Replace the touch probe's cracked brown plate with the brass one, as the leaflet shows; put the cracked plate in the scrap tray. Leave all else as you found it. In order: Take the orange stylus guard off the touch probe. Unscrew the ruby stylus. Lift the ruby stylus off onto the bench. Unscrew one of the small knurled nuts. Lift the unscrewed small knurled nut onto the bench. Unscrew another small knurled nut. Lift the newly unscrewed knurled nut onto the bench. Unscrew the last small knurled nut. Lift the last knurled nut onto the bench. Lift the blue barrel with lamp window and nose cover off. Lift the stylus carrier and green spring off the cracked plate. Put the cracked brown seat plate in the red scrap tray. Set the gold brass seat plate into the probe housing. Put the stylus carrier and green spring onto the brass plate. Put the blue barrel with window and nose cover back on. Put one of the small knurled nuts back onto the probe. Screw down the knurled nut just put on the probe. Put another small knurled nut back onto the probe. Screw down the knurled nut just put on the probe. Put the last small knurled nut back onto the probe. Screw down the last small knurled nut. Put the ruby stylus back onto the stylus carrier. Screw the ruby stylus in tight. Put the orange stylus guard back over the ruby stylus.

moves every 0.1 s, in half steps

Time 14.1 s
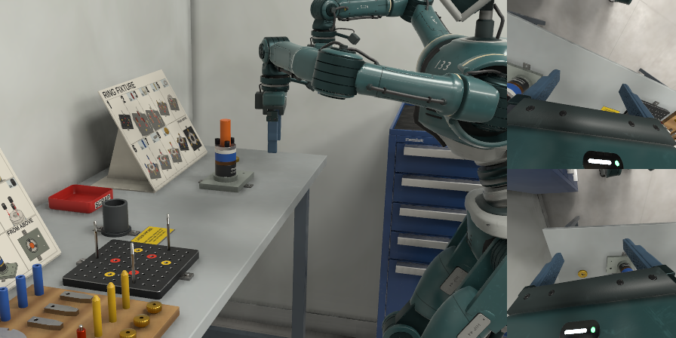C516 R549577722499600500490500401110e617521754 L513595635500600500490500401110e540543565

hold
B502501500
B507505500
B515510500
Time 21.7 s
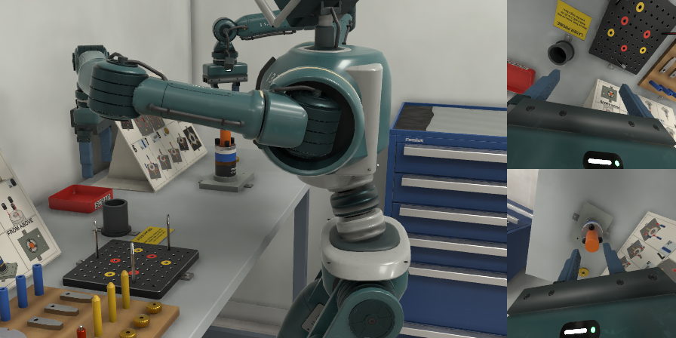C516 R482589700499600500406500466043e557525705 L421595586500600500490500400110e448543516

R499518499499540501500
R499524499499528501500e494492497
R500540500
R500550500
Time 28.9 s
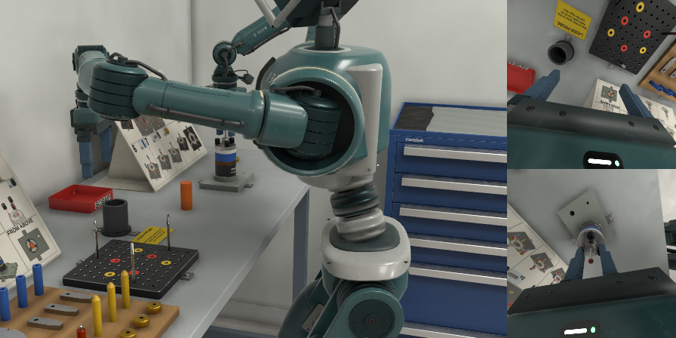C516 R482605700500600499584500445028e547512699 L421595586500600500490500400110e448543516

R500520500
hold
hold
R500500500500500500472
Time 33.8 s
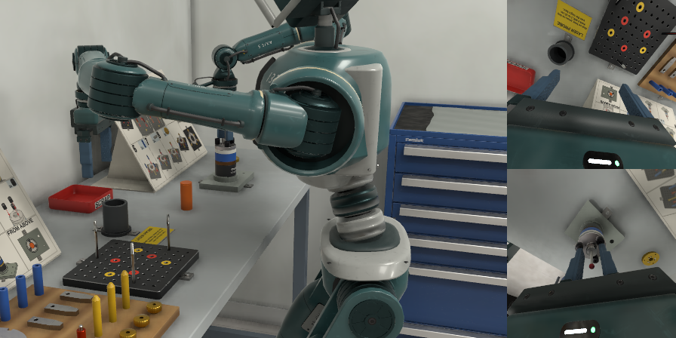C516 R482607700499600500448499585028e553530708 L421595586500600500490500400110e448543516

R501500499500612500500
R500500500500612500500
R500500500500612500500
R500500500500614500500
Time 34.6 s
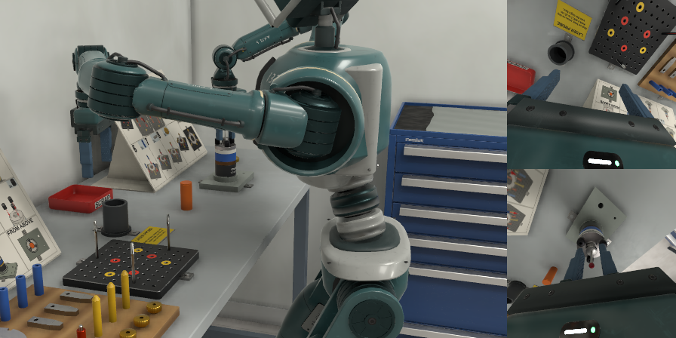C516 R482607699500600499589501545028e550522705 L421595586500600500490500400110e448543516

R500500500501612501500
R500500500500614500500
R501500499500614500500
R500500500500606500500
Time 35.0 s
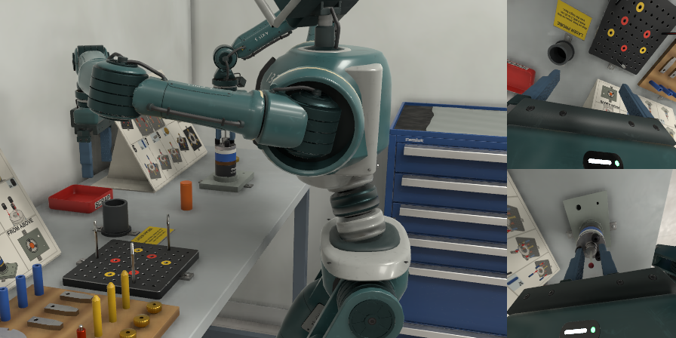C516 R482607699499600500594501465028e548515702 L421595586500600500490500400110e448543516

R500500500500566500500
R500500500500524500500
hold
R500500500
R500500500500500500472
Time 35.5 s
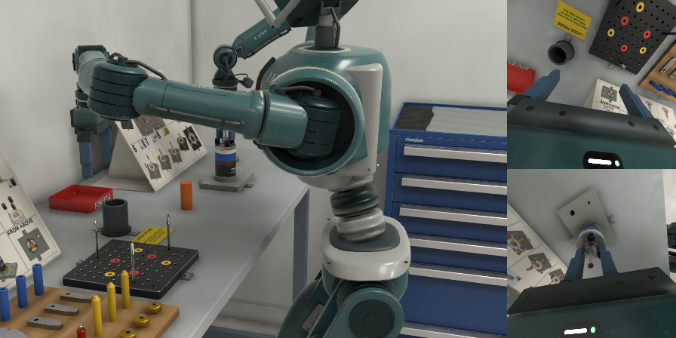C516 R482607699499600500585501447028e546513700 L421595586500600500490500400110e448543516

hold
hold
hold
R500500500500492500500
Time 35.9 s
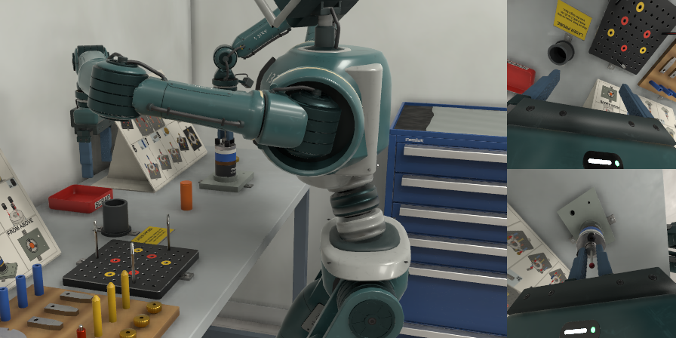C516 R482607699499600500585501447018e546513700 L421595586500600500490500400110e448543516

R500500500500454500500
R500500500500412500500
R500500500500390500500
R500500500500388500500
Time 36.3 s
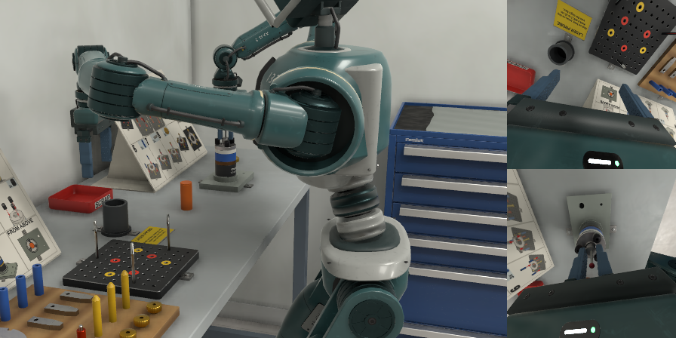C516 R482607699499600500600501497018e549517703 L421595586500600500490500400110e448543516

R500500500500388500500
R500500500500386500500
R499500501500386500500
R497500500500386500500
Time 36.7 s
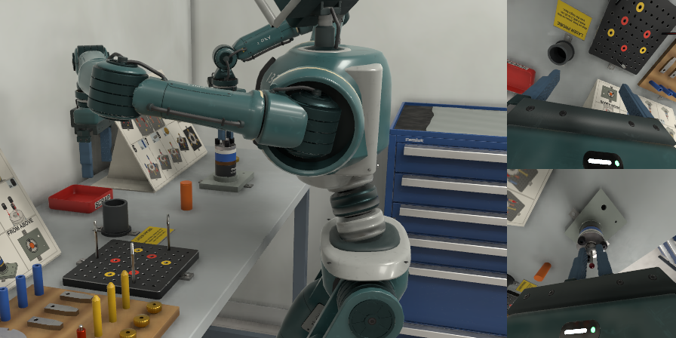C516 R482607700500600500569500572018e551523705 L421595586500600500490500400110e448543516

R499500499499388501500
R499500499499388501500
R499500499499386501500
R499500499500386500500
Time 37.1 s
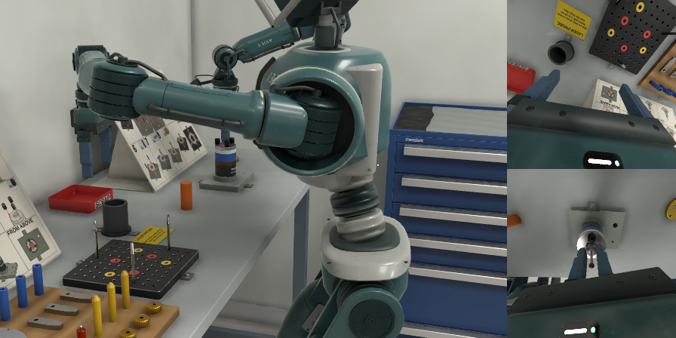C516 R482607700499600500494500600018e553527707 L421595586500600500490500400110e448543516

R499500499500386500500
R500500500499388499500
R500500500499388499500
R500500500500386500500
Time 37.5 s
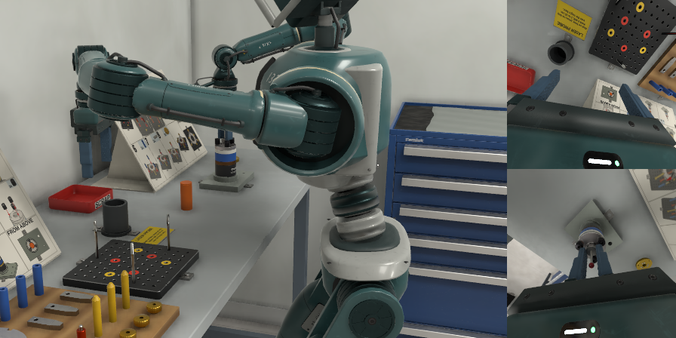C516 R482607700499600500423499563018e554531708 L421595586500600500490500400110e448543516

R500500500500386500500
R500500500500386500500
R500500500499386499500
R500498500499386499500
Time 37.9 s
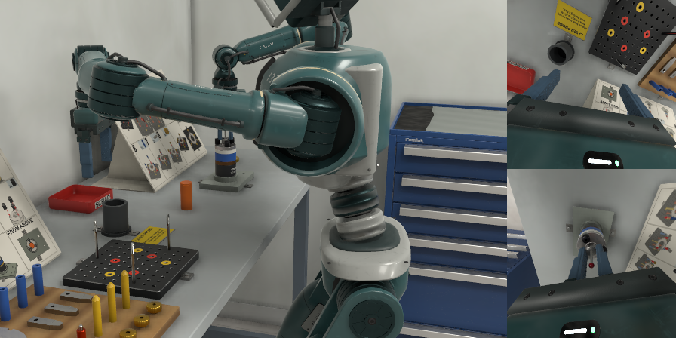C516 R482607700499600500401499485018e554533709 L421595586500600500490500400110e448543516

R500498500500386500500
R499498499500386500500
R499500499500388500500
R500500500500394500510
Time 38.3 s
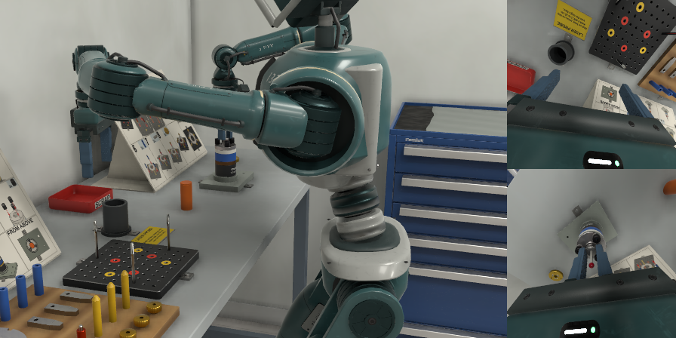C516 R482607700499600500444499417018e555535710 L421595586500600500490500400110e448543516

R500500500500432500500
R500500500500474500500
R500500500
R500500500500508500500
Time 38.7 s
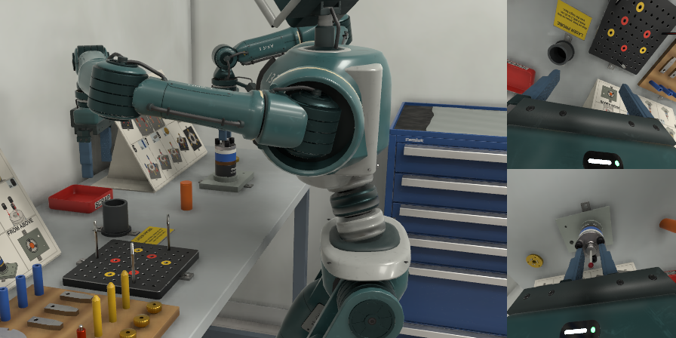C516 R482607700499600500472499404028e555536710 L421595586500600500490500400110e448543516

R500500500500546500500e501504501
R500500500500588500500
R500500500500610500500
R500500500500612500500
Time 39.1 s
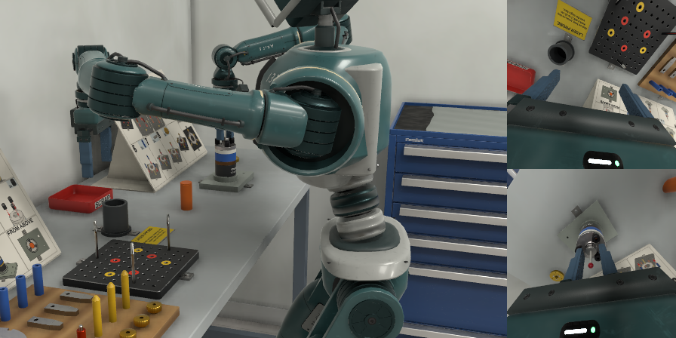C516 R482607700499600500427499432028e555536710 L421595586500600500490500400110e448543516

R500500500500612500500
R500500500500612500500
R500500500500614500500
R500500500500614500500
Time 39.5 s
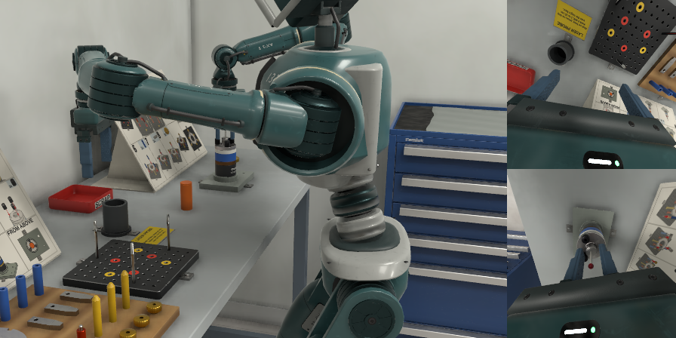C516 R482607700499600500400499507028e554533709 L421595586500600500490500400110e448543516

R500500500501614501500
R500500500501614501500
R500500500500612500500
R500500500500612500500
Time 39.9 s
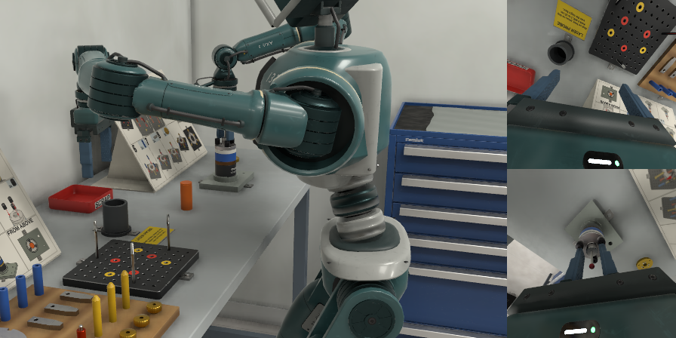C516 R482607699499600500438500578028e553531708 L421595586500600500490500400110e448543516

R500500500500612500500
R500498500500612500500
R500500500500614500500
R500500500501614501500
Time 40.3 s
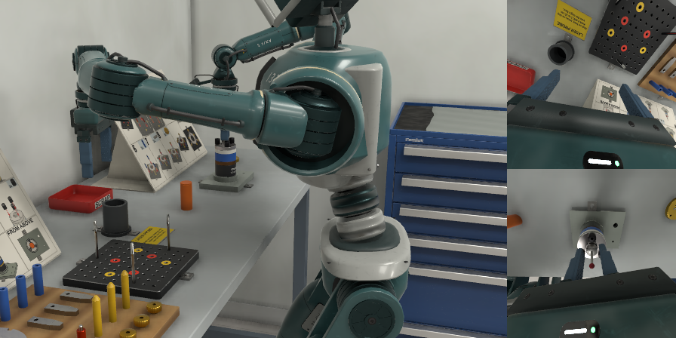C516 R482607700500600500515500599028e552527707 L421595586500600500490500400110e448543516

R500500500500614500500
R501500499500612500500
R501500501500612500500
R500500500500612500500
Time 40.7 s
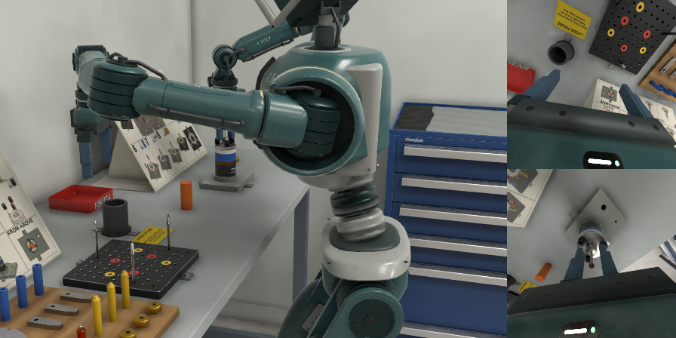C516 R482607700499600500583501555028e551523705 L421595586500600500490500400110e448543516

R500500500500612500500
R500500500500614500500
R501500499500612500500
R500500500500604500500
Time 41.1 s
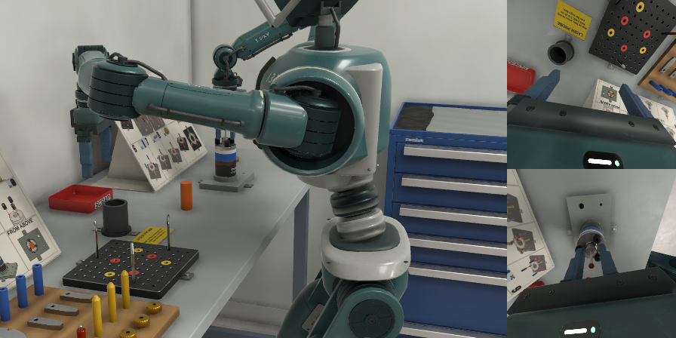C516 R482607700499600499597501476028e549517703 L421595586500600500490500400110e448543516

R500500500500566500500
R500500500500526500500
hold
hold
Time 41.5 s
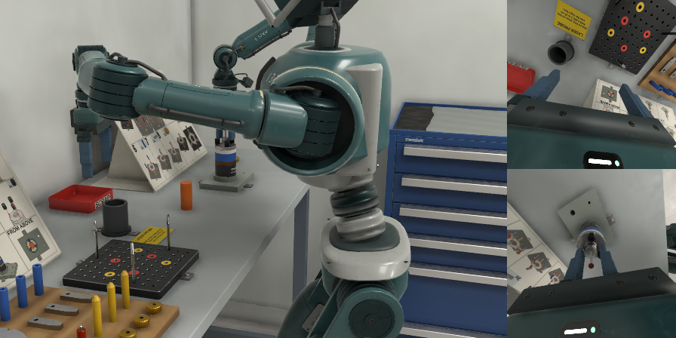C516 R482607700499600499586500448028e547515701 L421595586500600500490500400110e448543516

R500500500500498500472
hold
hold
hold
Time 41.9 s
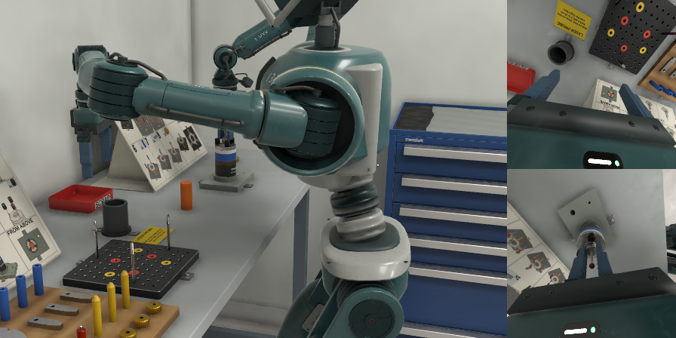C516 R482607699499600499586500449018e547515701 L421595586500600500490500400110e448543516

R500500500500492500500
R500500500500454500500
R499500501500412500500
R499500501500392500500
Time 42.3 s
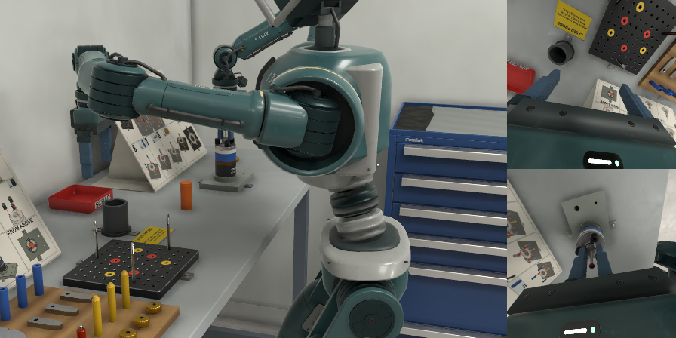C516 R482607700499600499598500479017e549517703 L421595586500600500490500400110e448543516

R500500500500388500500
R500500500501388501500
R499500499499386501500
R499500499499388501500
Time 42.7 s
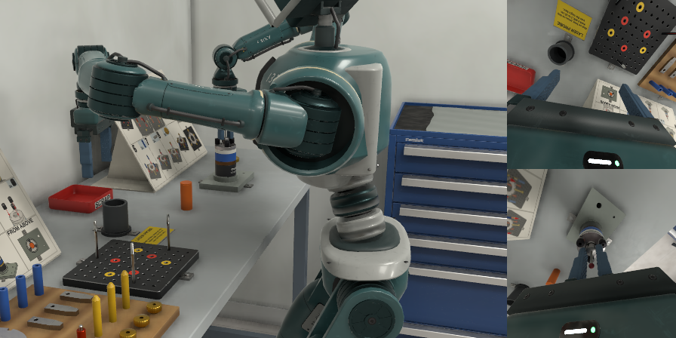C516 R482607700499600500582501558017e551523705 L421595586500600500490500400110e448543516

R499500501500386500500
R500500500500386500500
R500500500500388500500
R499500499499388501500
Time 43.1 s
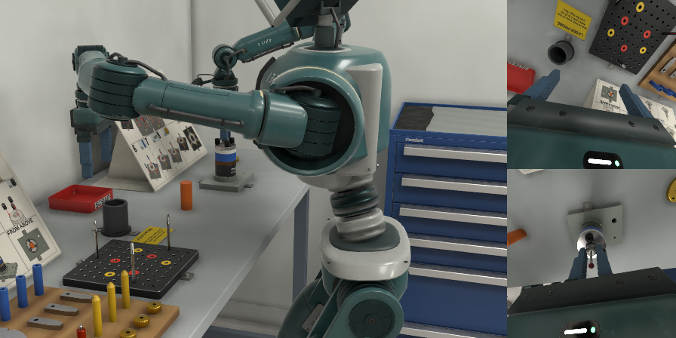C516 R482607700500600500513500599017e553527707 L421595586500600500490500400110e448543516

R499500499499386501500
R500500500500386500500
R500500500500386500500
R500500500500386500500
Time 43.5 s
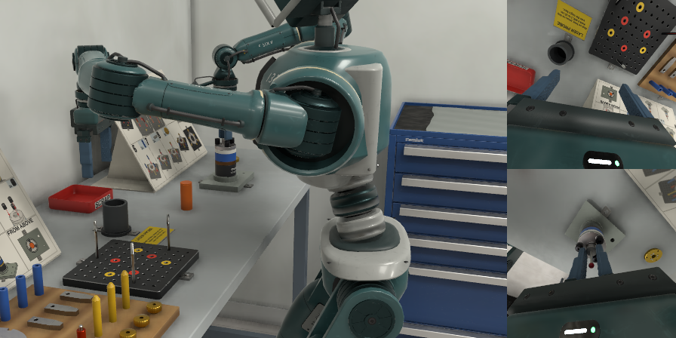C516 R482607700499600500436499577018e554530708 L421595586500600500490500400110e448543516

R500500500500386500500
R499500499500386500500
R499500499500388500500
R500500500499386499500
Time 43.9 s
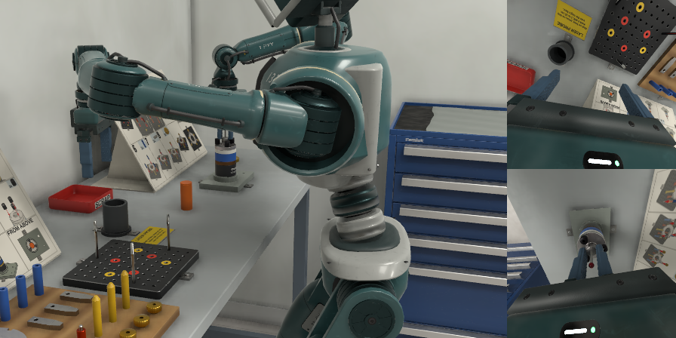C516 R482607699499600500400499504018e554533709 L421595586500600500490500400110e448543516

R500500500500388500500
R500500500500386500500
R500500500500386500500
R499500501500386500500
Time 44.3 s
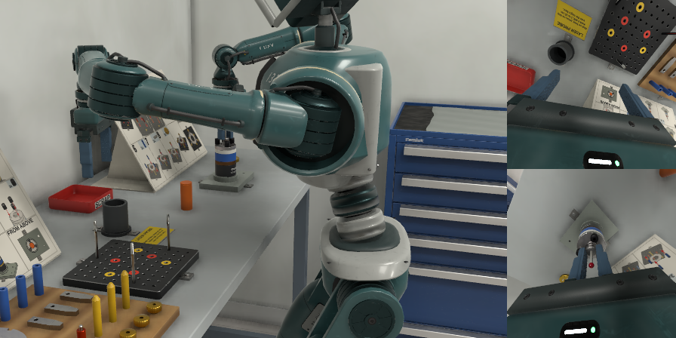C516 R482606700499600500430499429018e555535709 L421595586500600500490500400110e448543516

R497500500500394500510
R499500499500434500500
R500500500500476500500
R501500501500496500500
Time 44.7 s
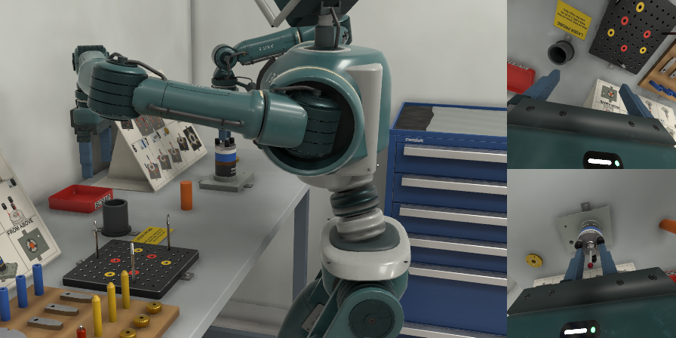C516 R482607699499600500473499404028e555536710 L421595586500600500490500400110e448543516

R500498500500508500500
R500500500500546500500e501504501
R500500500500588500500
R500500500500608500500
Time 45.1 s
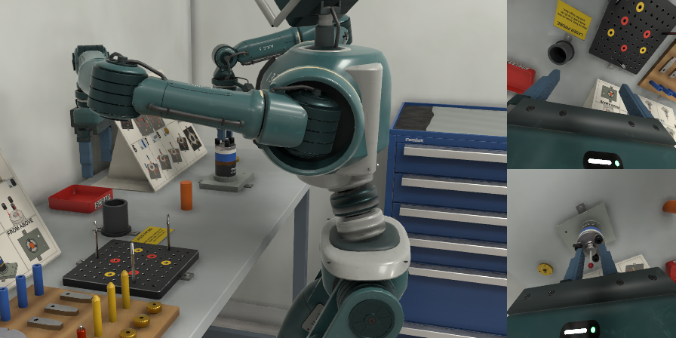C516 R482606700499600500444499417028e555536710 L421595586500600500490500400110e448543516

R500500500500612500500
R500500500500614500500
R500500500500614500500
R500500500500614500500
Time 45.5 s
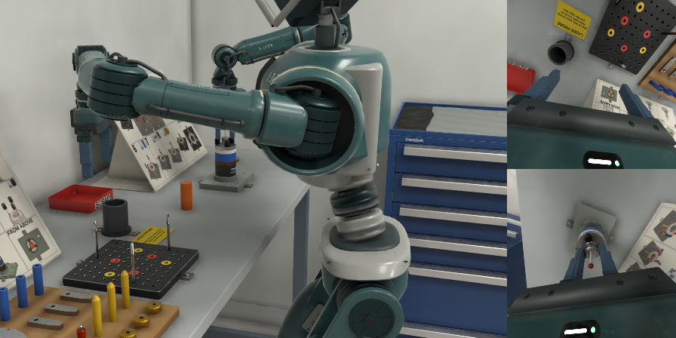C516 R482606700499600500401499485028e554534709 L421595586500600500490500400110e448543516

R500500500500612500500
R500500500500612500500
R500500500500612500500
R500500500501614501500
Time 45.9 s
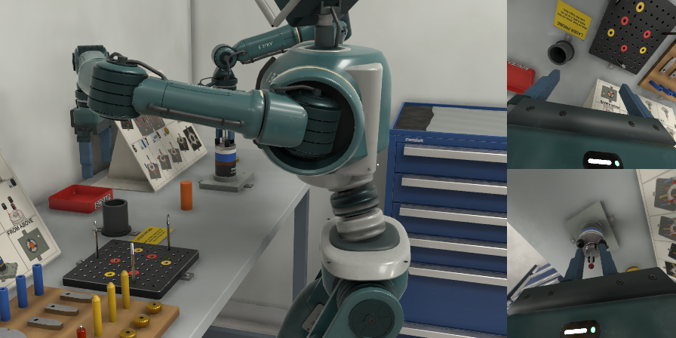C516 R482606700499600499422500562028e554532709 L421595586500600500490500400110e448543516

R500500500501614501500
R500500500500612500500
R500500500500612500500
R500500500500614500500
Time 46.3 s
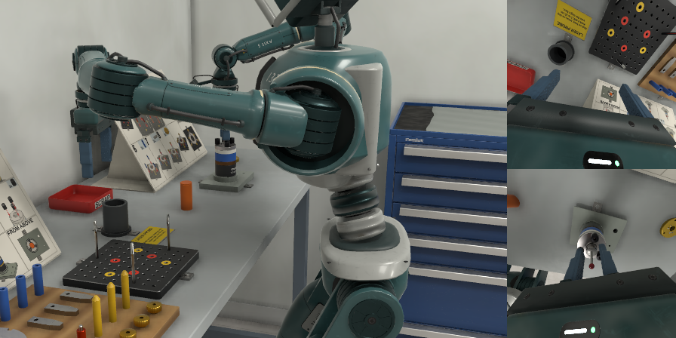C516 R482606700499600500493500600028e553529708 L421595586500600500490500400110e448543516

R501500499500612500500
R500500500500612500500
R500500500500612500500
R500500500500612500500
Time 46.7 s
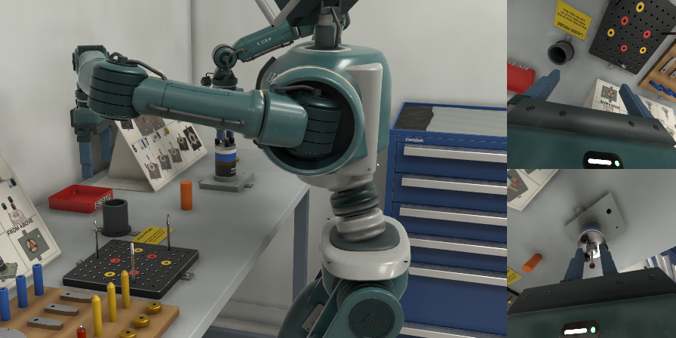C516 R482606699499600499569501573028e552525706 L421595586500600500490500400110e448543516

R500500500500614500500
R500500500500614500500
R500500500500614500500
R500500500500614500500e485464481
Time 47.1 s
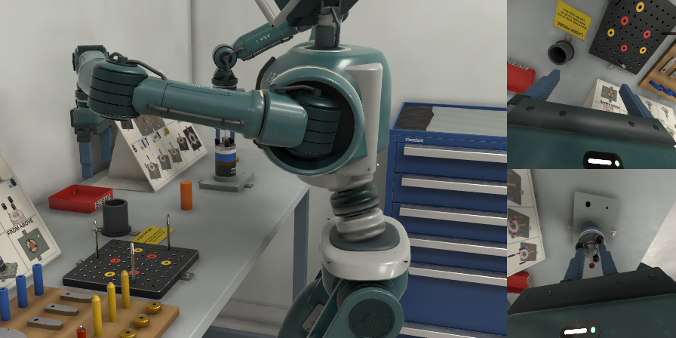C516 R482606700499600499600501498028e550520704 L421595586500600500490500400110e448543516

R500500500500606500500
R500498500500566500500
R500498500500524500500
hold
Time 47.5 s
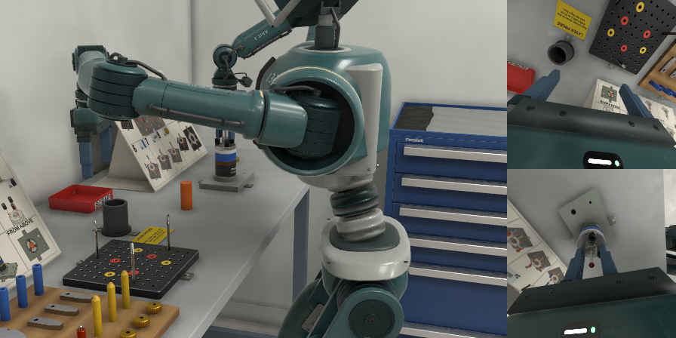C516 R482606700499600500587501450028e547515701 L421595586500600500490500400110e448543516

hold
R500502500500500500472
hold
hold
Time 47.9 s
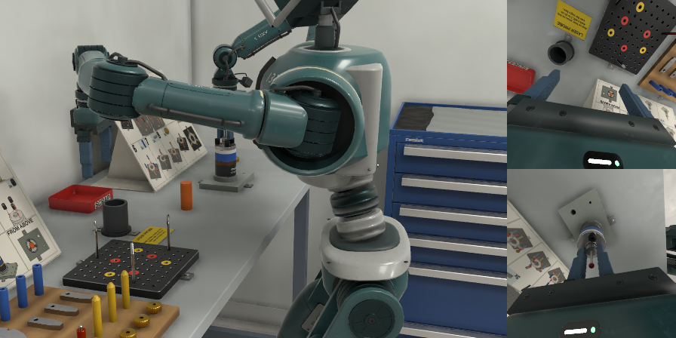C516 R482606700499600500587501450019e547515701 L421595586500600500490500400110e448543516

hold
hold
hold
R500500500500474500500
R500500500500430500500
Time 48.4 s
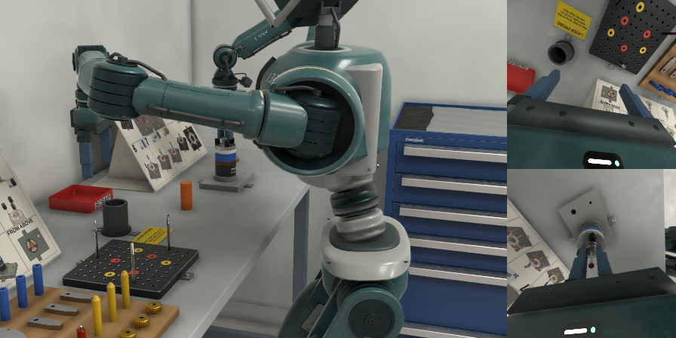C516 R482606700499600500590501456018e548515702 L421595586500600500490500400110e448543516

R500500500500400500500
R500500500500390500500
R500500500500386500500
R500500500500386500500
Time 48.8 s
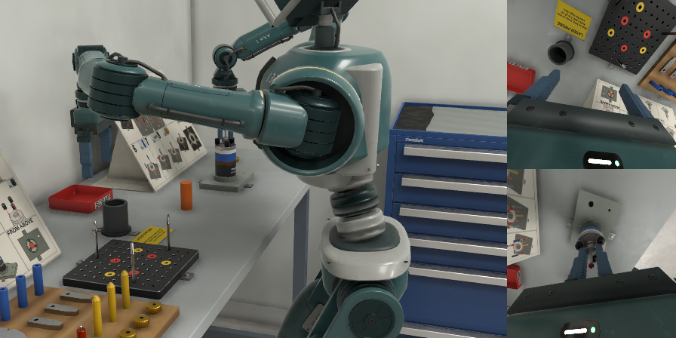C516 R482606700500600500595501531018e550521705 L421595586500600500490500400110e448543516

R500500500499388501500
R499500499499388501500
R499500499500386500500
R499500499500386500500
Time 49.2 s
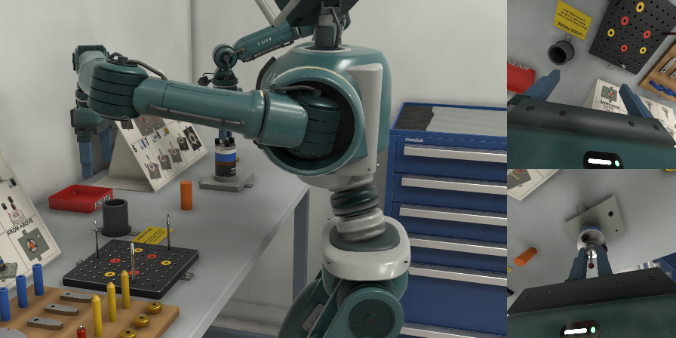C516 R482606700500600500541500591018e552526707 L421595586500600500490500400110e448543516

R499500499499386501500
R500500500499386501500
R500500500500386500500
R499500499500388500500
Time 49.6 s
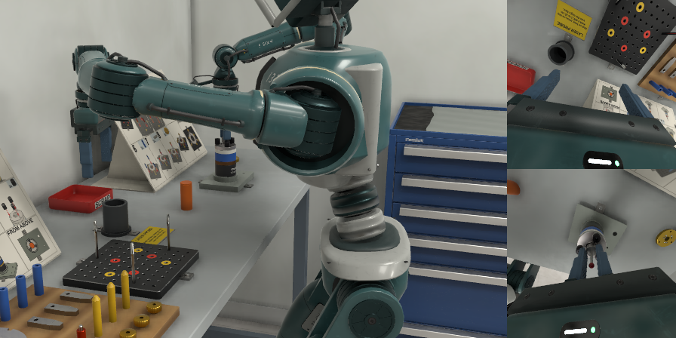C516 R482606700499600500460500592018e554529708 L421595586500600500490500400110e448543516

R499500499500388500500
R500500500500386500500
R500500500500386500500
R500500500499386499500
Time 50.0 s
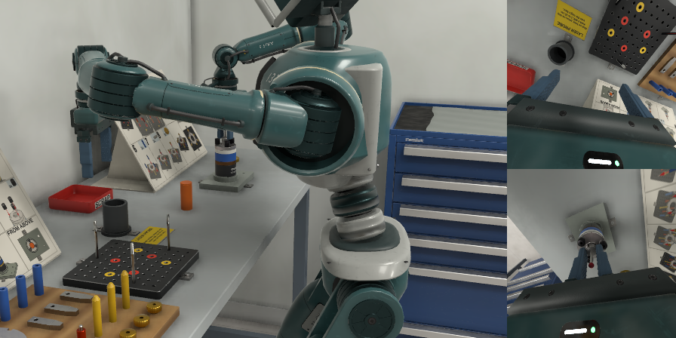C516 R482606700499600500405499533018e554532709 L421595586500600500490500400110e448543516

R500500500499388499500
R500498500500388500500
R500498500500386500500
R499496499500386500500e504516504
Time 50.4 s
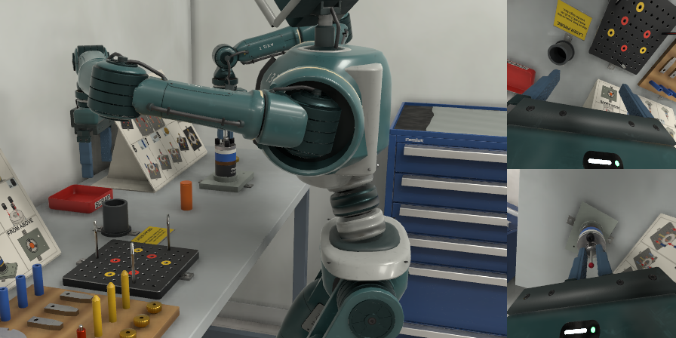C516 R482606700499600500412499453018e555534709 L421595586500600500490500400110e448543516

R500496500500386500500
R500494500500386500500
R500494500500412500500
R500500500500456500500
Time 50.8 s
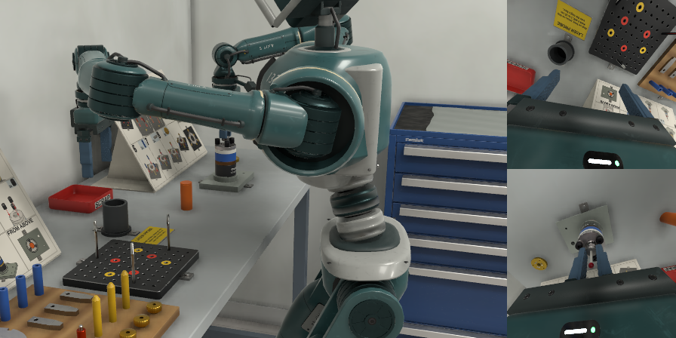C516 R482605699499600499469499405017e555537710 L421595586500600500490500400110e448543516

hold
R500500500
R500498500500500500500
hold
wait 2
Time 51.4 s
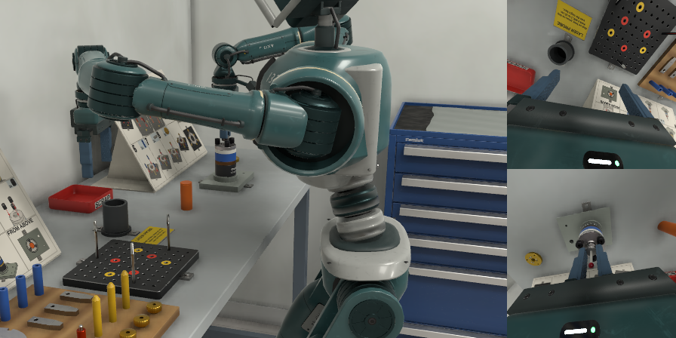C516 R482606700499600499475499403017e555537710 L421595586500600500490500400110e448543516

R500482500
R501466501500506500500
R507456507500532500500
R513460516500562500500
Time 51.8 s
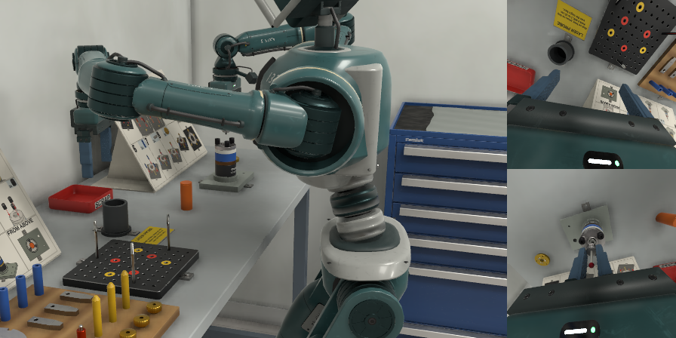C516 R483599701499600500460499408018e557535709 L421595586500600500490500400110e448543516

R524480527500586500500
R531504537500598500500
R535522541500602500500
R535530538500602500500
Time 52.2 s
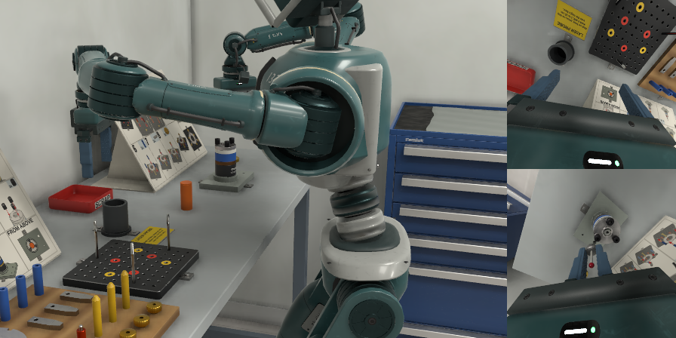C516 R489600708499600500410499457017e562528705 L421595586500600500490500400110e448543516

R531538534500602500500
R525544528500602500500
R517552520500604500500
R508556509501604499500
